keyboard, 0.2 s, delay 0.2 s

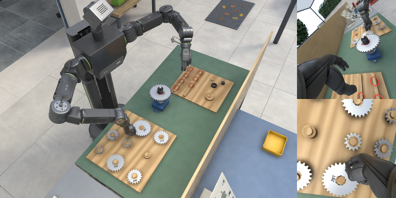R -118 1214 746, 73 58 36, -52 81 -26, 0, tips 19 59 90, 19 64 105, 3 63 105, -8 27 57, -17 28 51. L 169 1047 1095, 0 100 0, 1 0 100, 49, tips 13 -9 104, 20 -70 105, 5 -70 105, -8 -33 55, -18 -33 50. Base. Camera 1259, -3 78 63, 100 4 0

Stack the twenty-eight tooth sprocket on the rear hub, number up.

R> a1 r10 i1 l1 middle 1 -4 0
